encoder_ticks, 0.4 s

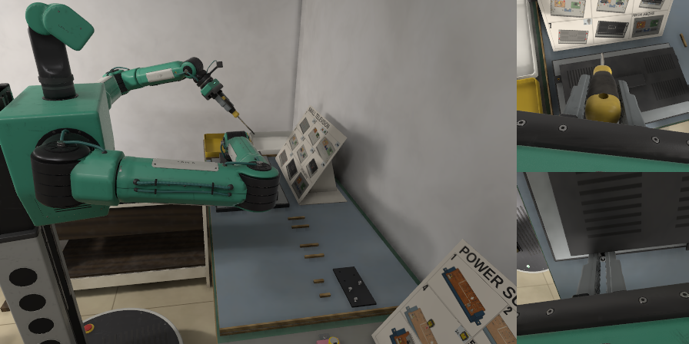R joints 83 14 -94 97 -98 84 1, 525 41 64, 1 1 -100, 99 -12 1, 8. L joints 86 80 -71 118 -91 59 9, 588 360 300, 62 -35 -70, -51 -86 -1, 33. Torso joints 650. Base. Camera 231 -962 684, 31 84 -45, 94 -34 3
2990,2207,976,3153,931,3006,2057,8,3023,2953,1241,3386,1009,2714,2152,33,650,0,0,2048

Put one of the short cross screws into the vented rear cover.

2984,2205,972,3149,924,3000,2057,0,3023,2953,1241,3386,1009,2714,2152,0,650,0,0,2048
